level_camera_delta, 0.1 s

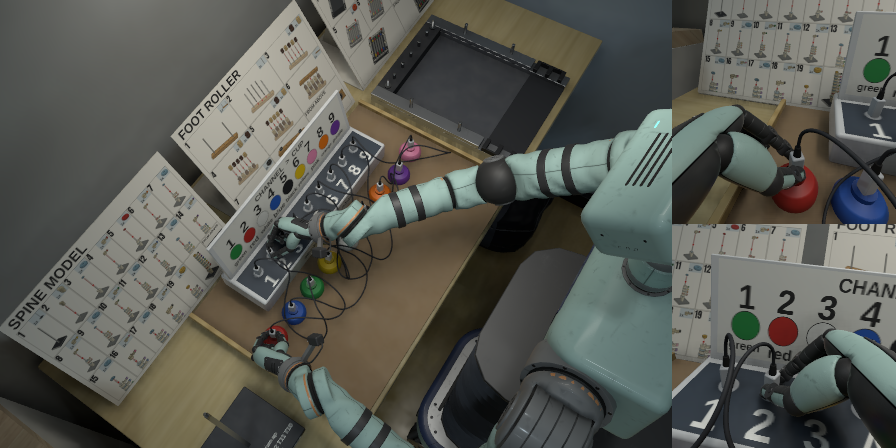R -195 1198 529, -55 74 -39, -70 -15 70, 0, tips 19 32 104, 13 49 106, 6 38 53. L -193 1219 354, -3 69 73, 100 2 2, 1, tips 13 -29 104, 16 -47 106, 5 -38 53. Base. Camera 1273, -5 90 44, 100 5 0

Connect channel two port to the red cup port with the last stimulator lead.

R500500500500500500500t496507496i503488494m500500503 L500499500500500500499t500499500i499502499m500500499 B500500500
